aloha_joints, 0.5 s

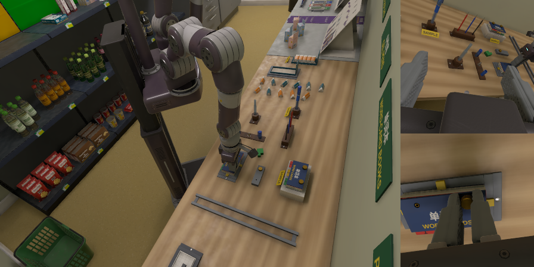R joints 68 44 30 115 -4 -9 153, 163 -431 43, 0 1 -100, -60 -80 -1, 15. L joints 26 14 55 126 -86 -74 5, 299 66 258, 41 -87 -29, -81 -49 33, 94. Torso joints 842. Base. Camera 39 -976 813, 3 71 -71, 96 -22 -17
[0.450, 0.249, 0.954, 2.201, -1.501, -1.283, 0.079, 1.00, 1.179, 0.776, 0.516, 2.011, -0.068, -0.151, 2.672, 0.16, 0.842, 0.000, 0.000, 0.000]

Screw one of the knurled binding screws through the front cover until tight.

[0.450, 0.249, 0.954, 2.201, -1.501, -1.283, 0.079, 1.00, 1.181, 0.782, 0.503, 2.017, -0.078, -0.148, 2.876, 0.00, 0.842, 0.000, 0.000, 0.000]
